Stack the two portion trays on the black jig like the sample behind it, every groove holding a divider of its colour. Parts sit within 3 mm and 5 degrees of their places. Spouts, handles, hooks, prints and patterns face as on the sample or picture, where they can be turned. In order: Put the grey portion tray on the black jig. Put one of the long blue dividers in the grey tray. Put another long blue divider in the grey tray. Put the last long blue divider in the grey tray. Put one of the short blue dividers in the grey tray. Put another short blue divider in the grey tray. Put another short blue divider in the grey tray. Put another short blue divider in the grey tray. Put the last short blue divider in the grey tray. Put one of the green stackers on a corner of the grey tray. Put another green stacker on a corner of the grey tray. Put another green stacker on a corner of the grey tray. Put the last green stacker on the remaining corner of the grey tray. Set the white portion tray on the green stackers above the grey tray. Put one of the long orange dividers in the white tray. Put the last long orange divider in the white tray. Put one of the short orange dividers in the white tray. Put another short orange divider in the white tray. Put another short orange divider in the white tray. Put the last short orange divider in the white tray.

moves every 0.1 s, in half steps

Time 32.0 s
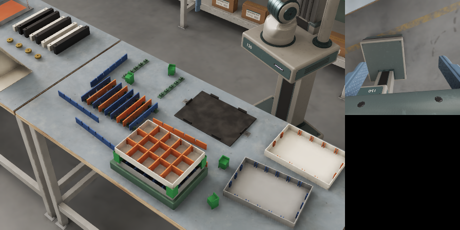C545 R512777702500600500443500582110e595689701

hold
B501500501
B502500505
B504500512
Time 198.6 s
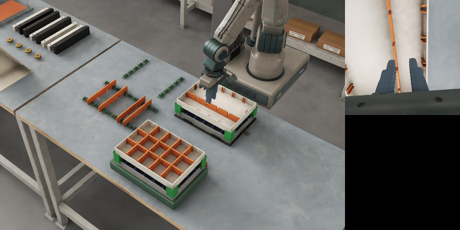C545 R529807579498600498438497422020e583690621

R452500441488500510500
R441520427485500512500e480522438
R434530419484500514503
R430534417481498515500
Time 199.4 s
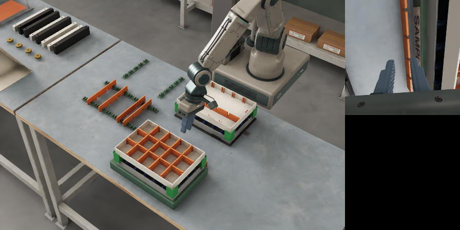C545 R504818547480595475441468425023e570701600

R461540453489500508500
R479536476493500505500
R492530489
R498518499
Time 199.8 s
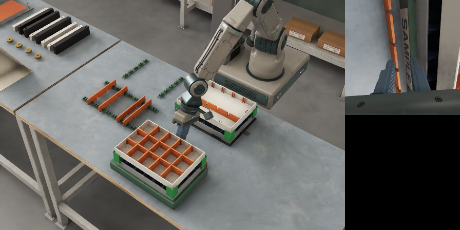C545 R500826542477593471442464427023e563707596

R499508502
R502504501
hold
hold
hold
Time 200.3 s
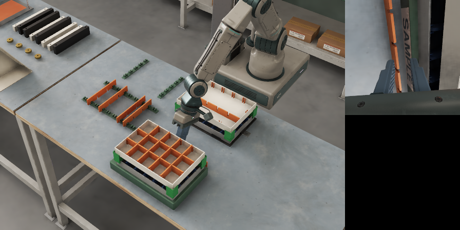C545 R500826542477593471442463427023e562707595

R501510498
R501522498
R501536498
R500542500
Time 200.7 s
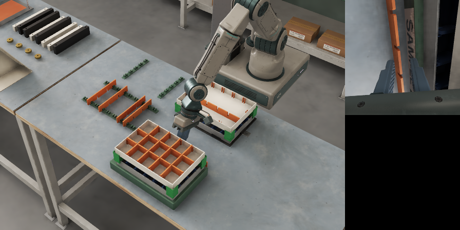C545 R501832542477593471442463427023e559709594

R502538501
R502528501
R500514500
hold
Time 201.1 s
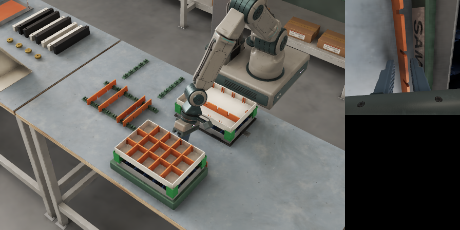C545 R501837542477593471442463427023e555712593

hold
R501500498500500500477
hold
R500500500
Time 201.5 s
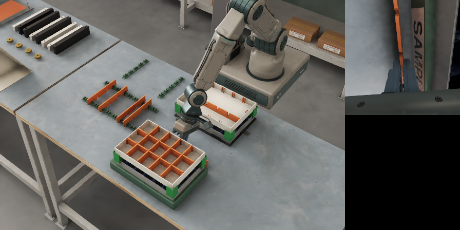C545 R501837542477593471442463427003e555712593

hold
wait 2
R502490501
R502478501
R502456501e535480502
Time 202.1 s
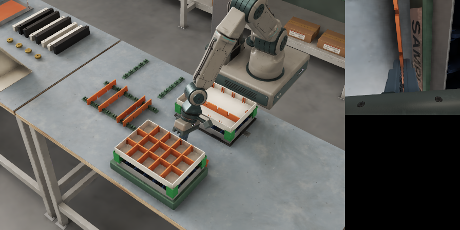C545 R501835542477593471442463427003e556711594

R503440504
R507426508501500498500
R514424516504500497500
R520428526505500496500
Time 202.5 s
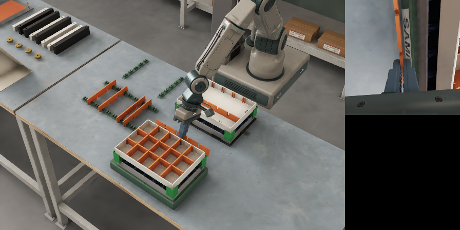C545 R502823543478593472442464427003e566704597

R531434536505500494500
R544442554507500490500
R556450570510500489500
R565466579511500488500
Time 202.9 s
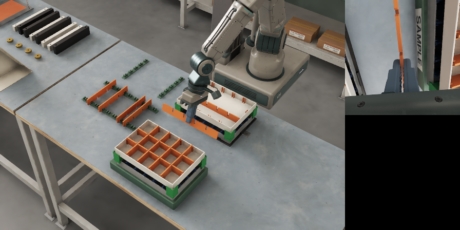C545 R510808554483596477440471425003e575696608

R570480583512500486500
R570488586515500485500
R572492587515500485500
R574492588515500485500
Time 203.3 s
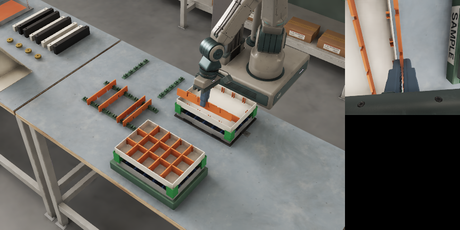C545 R525805572493599485438484423003e582690622

R571492589513500484500
R566492581512500486500
R558498571511498488500
R545510552509498491500
